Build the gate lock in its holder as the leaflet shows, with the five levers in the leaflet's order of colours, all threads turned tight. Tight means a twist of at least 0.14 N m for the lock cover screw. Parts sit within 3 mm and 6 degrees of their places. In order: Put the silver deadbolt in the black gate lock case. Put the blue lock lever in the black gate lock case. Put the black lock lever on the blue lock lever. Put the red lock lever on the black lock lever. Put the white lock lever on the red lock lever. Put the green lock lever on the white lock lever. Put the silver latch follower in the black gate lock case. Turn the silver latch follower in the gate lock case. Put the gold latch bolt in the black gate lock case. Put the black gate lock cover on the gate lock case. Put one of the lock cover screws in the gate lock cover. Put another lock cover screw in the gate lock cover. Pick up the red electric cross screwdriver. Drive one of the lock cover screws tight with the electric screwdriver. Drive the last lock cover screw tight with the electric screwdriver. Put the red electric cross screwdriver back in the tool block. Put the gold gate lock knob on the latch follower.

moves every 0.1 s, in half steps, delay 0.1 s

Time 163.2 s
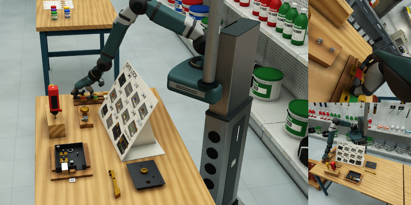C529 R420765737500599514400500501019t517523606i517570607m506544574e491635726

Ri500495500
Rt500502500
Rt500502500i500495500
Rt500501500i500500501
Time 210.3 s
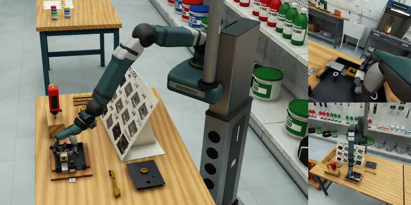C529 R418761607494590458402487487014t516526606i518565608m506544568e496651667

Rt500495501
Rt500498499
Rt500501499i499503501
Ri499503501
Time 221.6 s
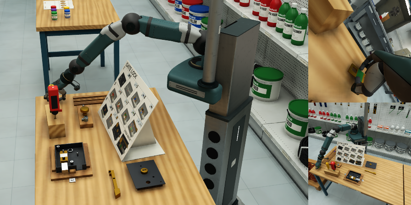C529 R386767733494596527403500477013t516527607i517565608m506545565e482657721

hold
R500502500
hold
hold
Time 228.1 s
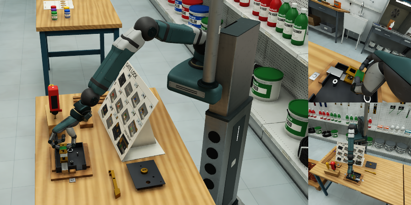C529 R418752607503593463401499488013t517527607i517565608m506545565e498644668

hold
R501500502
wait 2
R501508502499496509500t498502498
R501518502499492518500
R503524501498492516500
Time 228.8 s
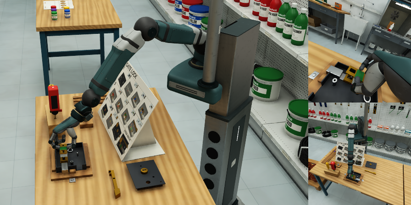C529 R418753608500593463401495486013t517527607i517565608m506545565e498644668

R503522501498496512500
R502512499499498507500
R500506500
hold
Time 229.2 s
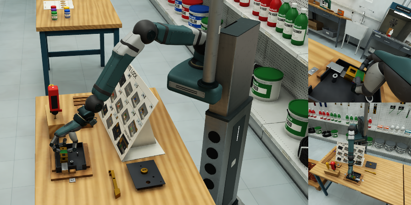C529 R418757608495592462402487483013t516527607i517565608m506545565e497647668

R498502501
hold
R500502500
R501502497
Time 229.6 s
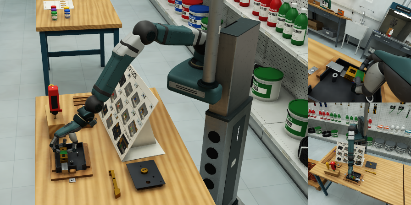C529 R418758608495592462402487483013t516527607i517565608m506545565e497648668

hold
R500502500
R501502502
R501508502
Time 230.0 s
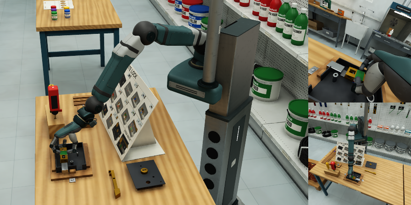C529 R418758607495592462402487483013t516527607i517565608m506545565e497648667

R501512502
hold
hold
hold
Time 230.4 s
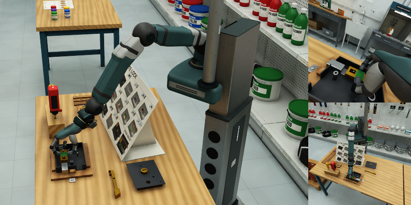C529 R418760608495592462402487483013t516527607i517565608m506545565e497650667

Rt500501499i500497499
Rt501500500i500499500
Rt500498500i500502500
Rt499495501i499504500
Rt499496500i499505500
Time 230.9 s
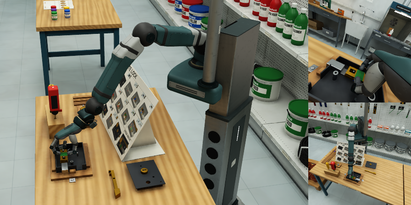C529 R418760608495592462402487483014t517526607i517565608m506545565e497650667

Rt500498500m500499504
Rm500499507
Rm500499507
Rm500500505
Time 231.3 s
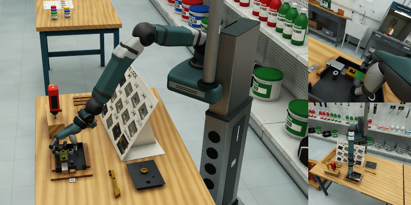C529 R418760608495592462402487483019t516523607i517570608m506544568e497650667

Ri500500499m500500503
hold
Rt501501500
Rm500500501
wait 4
R500486500t500501499i500499500m500500499
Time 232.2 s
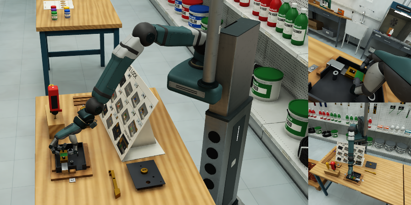C529 R418760608495592462402487483018t517524607i517570607m506543574e497650667

R501472506t500503499i500497499m500500497
R505460533510496502500t500501499i500499500m500500499
R510456563519490505500m500500501
R514460590527484508500t500499501
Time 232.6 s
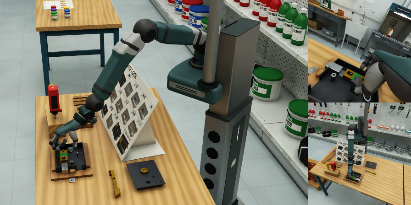C529 R418755610494593464403487482016t517525606i517568607m506543572e498645669

R519468605532482508500
R524472612535480507500
R529474614536478504500
R535474613536478504500
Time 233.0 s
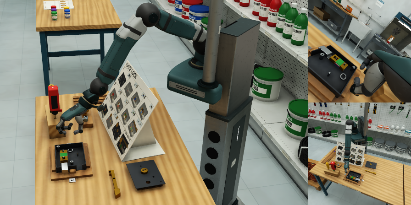C529 R422748632492598485407487467017t517525607i517569607m506543574e500631678

R537472612535478505500
R535474613533480501500
R531478613530484500500
R515484616522496500500
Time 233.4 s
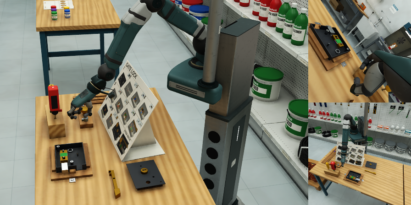C529 R430742656489599508413494450017t517525607i517569607m506543574e505619688

R498492612513508499500
R490498589506512498500
R490498559502510499500
R494498531
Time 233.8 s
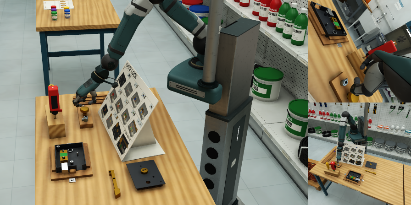C529 R431740678490598518413500451017t517525607i517569607m506543574e506614697

hold
hold
hold
R501512502
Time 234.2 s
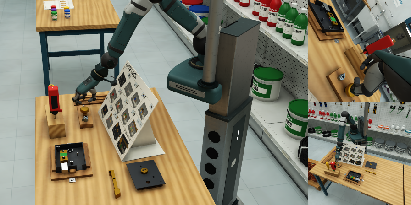C529 R430740681490598519412500453017t517525607i517569607m506543574e506614699

R501528502
R500548500
R501564497
R501564497
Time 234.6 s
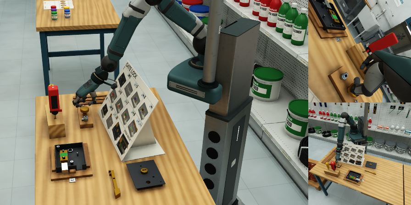C529 R430746682490598519411500453017t517525607i517569607m506543574e503617698

R502554499
R502538499
R502524499
R500512500
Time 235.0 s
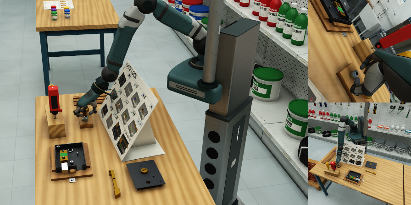C529 R431757681490598519412500453017t517525607i517569607m506543574e497625697

hold
hold
hold
Rt501505499i501495500
hold
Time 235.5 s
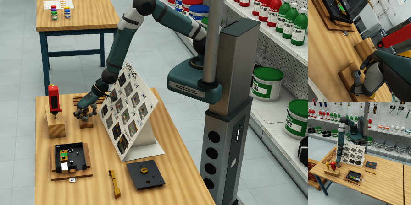C529 R431759681490598518412500453017t517525607i517569607m506543574e496627696

hold
Ri500495500
Rt500501500
Rt499497500i500496500
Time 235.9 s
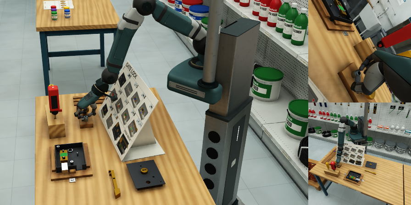C529 R431759681490598518412500453009t518530606i518563607m506543574e496627696

Ri500495500
hold
Ri501495500
Rt500501500i500499499
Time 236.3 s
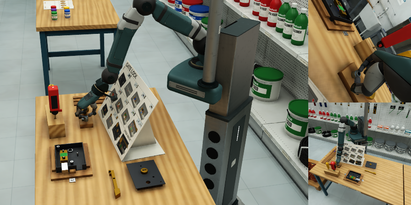C529 R430759681490598518412500453009t517527606i518559608m506543574e496627696

Rt501505499i501497498m500500498
Rt501508497i501494496m500500497
Rt501510497i502492496m500500497
Rm500500497
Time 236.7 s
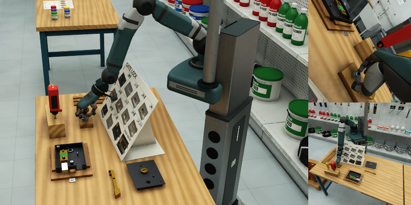C529 R430759681490598518412500453004t518531605i519557607m506543572e496627696

Rt501509497i502489495m500500497
Ri501488494m500500497
Rm500500497
Ri502487492m500500497
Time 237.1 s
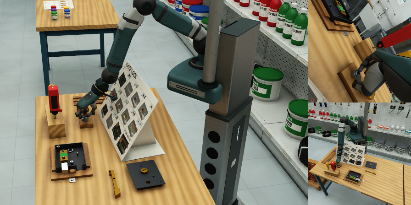C529 R431758681490598518412500453003t518533606i518558609m506544569e496626696

hold
R500494500m500500497
R500480500
R495452498
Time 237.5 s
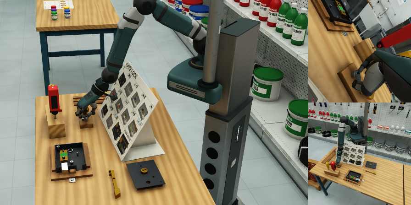C529 R431757681490598518412500453003t518533607i518557609m506544565e496626696

R490418496t500508495m500501498
R485394491500498500500
R479382487
R477378486
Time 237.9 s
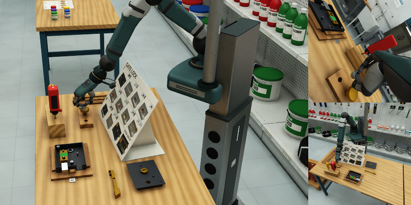C529 R428739680490598518412500453003t519533607i518557608m506544563e504616698

R476376484
R476376484500498500500
R476378484
R463390474499498498500
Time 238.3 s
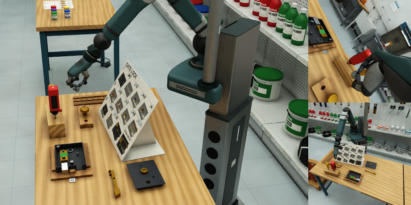C529 R423713676489598518412499452003t519533607i518557608m506545563e516605700

R441408460499496498500
R419438443500494500500
R406472432500494500500
R403494426498494501500
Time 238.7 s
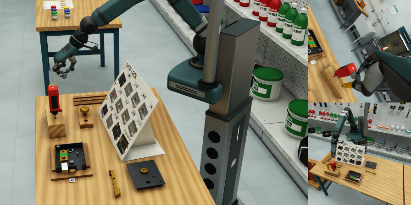C529 R409696667490598518414500449003t519533607i518557608m506545563e516605698

R407500425498494501500
R426502434
R450502454498496501500
R474500474
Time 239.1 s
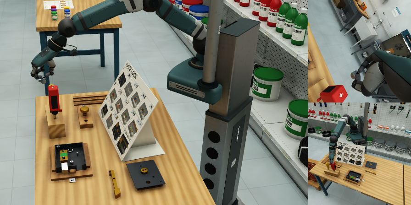C529 R391696652490598517416501445003t519533607i518557608m506545563e500624690

R489500489
Rt499508495
hold
hold
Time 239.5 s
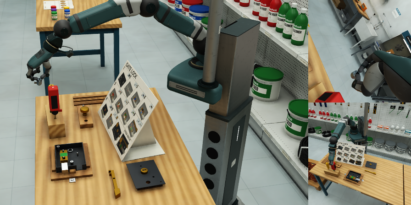C529 R389696650490598516416500445003t518533607i518557608m506545563e499626689

B499500497
B495500488
B490500474
R501498502 B485501460
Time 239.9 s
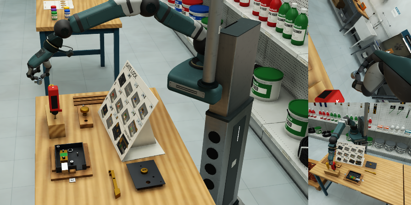C529 R389696654490598517415500447003t518533607i518557608m506545563e499625689

R502498504 B481501449
B477501439
B474502432
R500498500 B472502426
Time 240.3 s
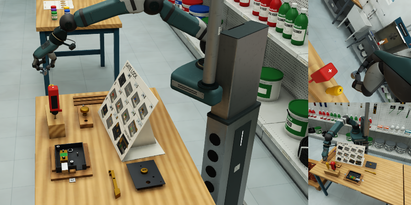C529 R390696679493598518408500461003t518533607i518557608m506545563e504625696

B471502424
R501500502 B471502424
B472502426
B473502430
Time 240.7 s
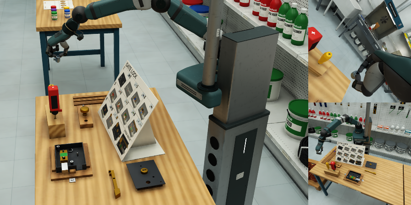C529 R399696714497598519401500483003t518533607i518557608m506545563e514625704

B476502438
R499500498500500500500 B480501448
B484501460
B489501471
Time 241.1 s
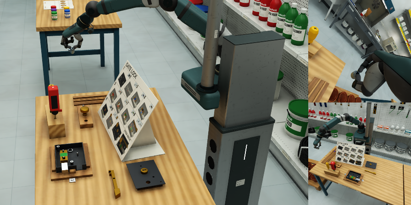C529 R411696738500598519400500500003t518533607i518557608m506545563e523625710

R500498500 B494501484
R499498498 B497501499
R499500498 B493500514
B486500530
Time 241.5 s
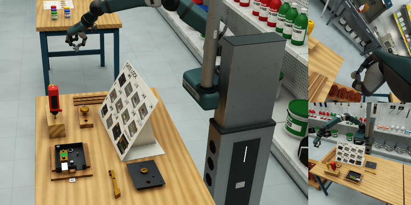C529 R414696742501598519400500504003t518533607i518557608m506545563e526625710

R501498493 B478500546
B472499558
R501498497 B467498569
B464498574
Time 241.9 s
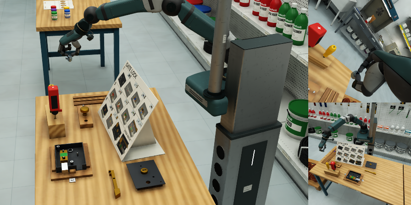C529 R410696707498598519400500490003t518533607i518557608m506545563e525625694

R501498497 B463498575
B465498573
Rt499507495i503487491 B467498569
B472498559
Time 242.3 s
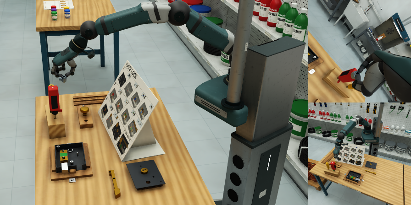C529 R414696652494598518405500469003t518533607i518557608m506545563e529626664

R502498504 B477499547
B485499532
R498500505 B492499516
R498502505
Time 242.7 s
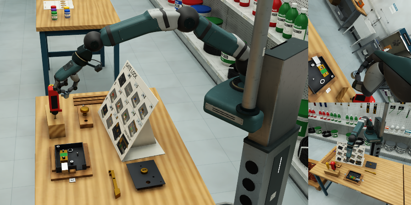C529 R422696621492598518410500457003t518532607i518557608m506545563e536625644

hold
hold
hold
R501498497
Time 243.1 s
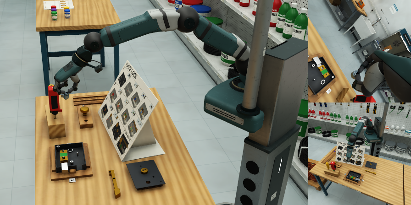C529 R422696622492598518409500458003t518532607i519557608m506545563e536625645

Rt499508495i503488493
hold
hold
R500514500 B500500500
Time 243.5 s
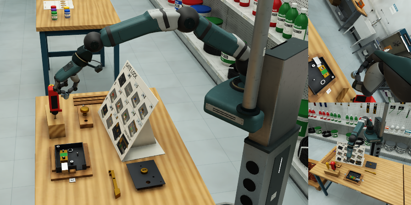C529 R422696622492598518409500458003t517532608i518556608m506545563e536625645

R501532502
R501562502
R500588500
R500606500
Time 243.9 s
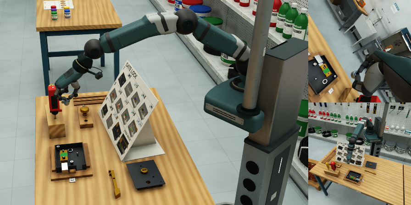C529 R422705622492598518409500458003t517532608i519556608m506545563e535627644

R500616500
R500616500
R500616500
R500612500
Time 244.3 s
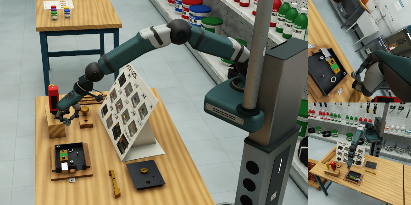C529 R422730622492598518409500458003t517532608i519556608m506545563e529637643

R500604500
R503582501
R503556501
R500532500
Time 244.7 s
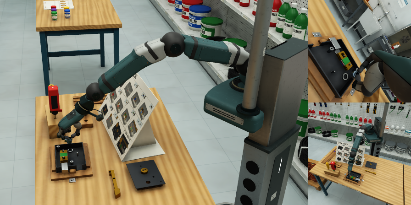C529 R422750623492598518409500458003t517532608i519556608m506545563e525650643

R500518500t499509493
hold
hold
R500498500
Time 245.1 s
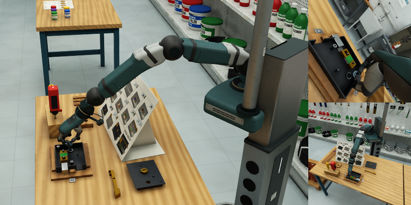C529 R422754623492598518409500458003t517532608i519556608m506545563e524653642

hold
hold
R500500500495508493500
R498502501492516486500
R496504502490520481500
